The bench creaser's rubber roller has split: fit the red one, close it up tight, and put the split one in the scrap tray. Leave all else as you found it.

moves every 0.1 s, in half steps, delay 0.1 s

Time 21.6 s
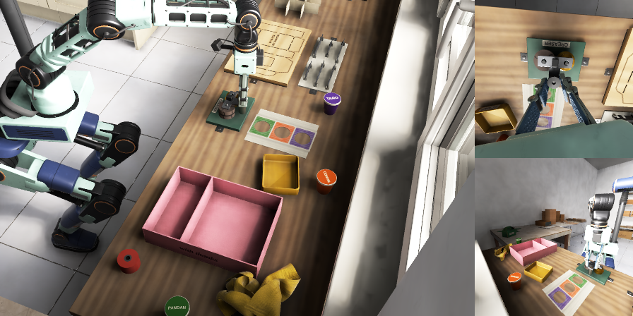C549 R506730507499600500503500600028e418659503

R500494500500502498511
hold
R500498500502500500500
R500504500
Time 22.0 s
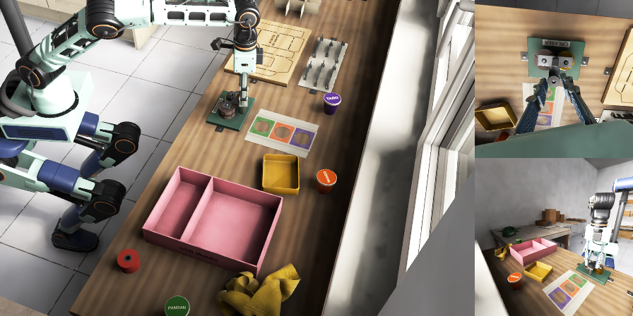C549 R506729507501600499503501600039e418658503

hold
R498492500500514500500
R498484500500532500500
R500486500500560502500
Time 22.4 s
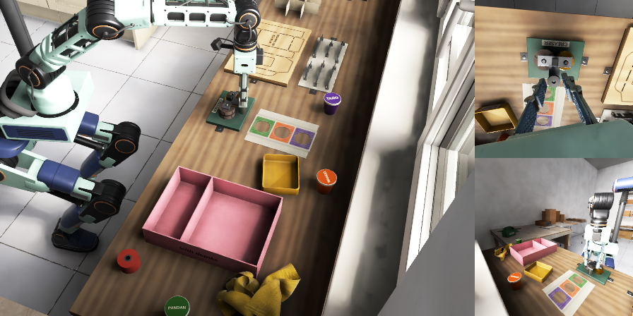C549 R506729507500600500507500600039e418659503

R500496500500590502500
R500502502498604500500
R500498500498610500500
R500500500500608500500
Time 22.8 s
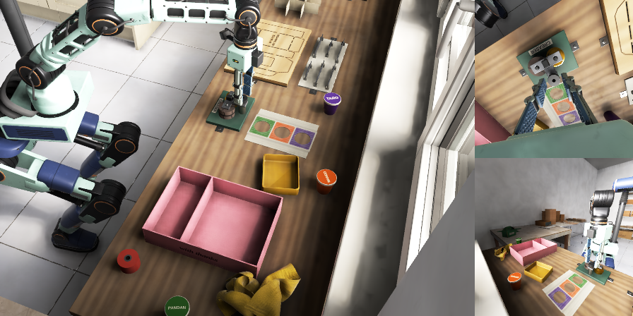C549 R506727507500600500563500578039e418657506

R500500500500610500500
R500500502500608502500
R500500500500608502500
R500500498500610500500
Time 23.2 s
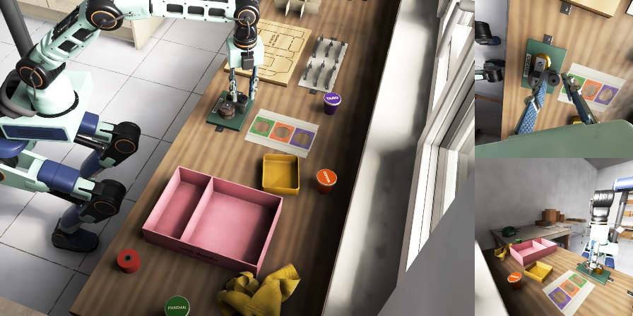C549 R506727507500600500600500507039e418656510

R500500500498608500500
R500500500498608502500
R500500500500608500500
R498500500500608500500
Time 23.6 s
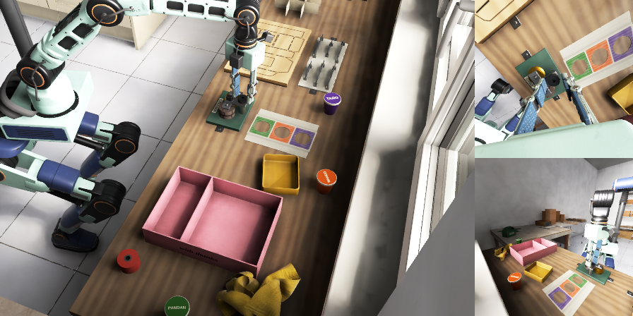C549 R506727507500600500573500431039e418656514

R500500500500608500500
R502500502500610502500
R500500500500610502500
R500500500498610500500
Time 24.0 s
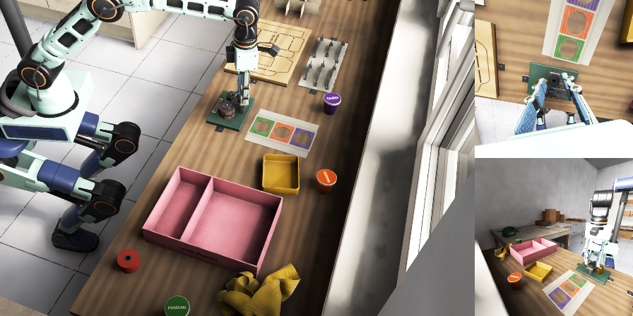C549 R506727507500600500500500400039e419655517

R500500500498608500500
R500500500500608500500
R500502500500610500500
R498500500500608500500
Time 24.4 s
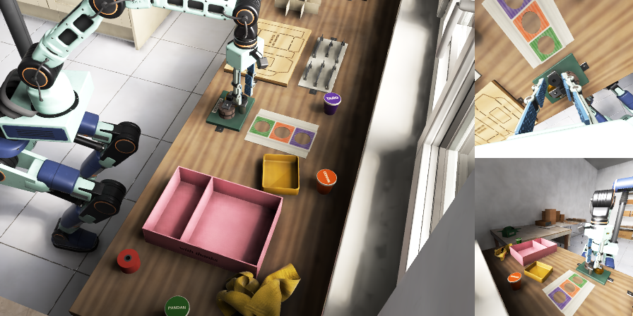C549 R506727507500600500425500433039e419655521

R500500500500608500500
R500500500500606502500
R500500500500610502500
R500500500498608500500
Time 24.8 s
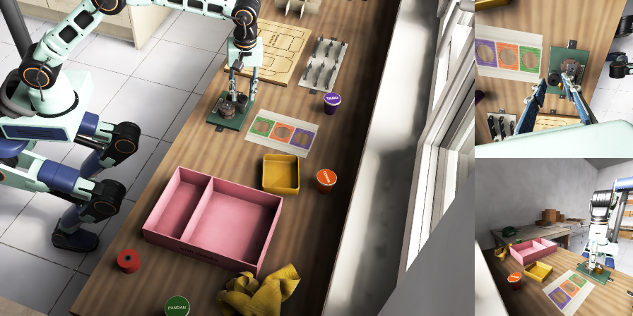C549 R506727507500600500400500509039e420655525

R500500500498608500500
R500500500500608500500
R500500498500610500500
R500500500500608502500
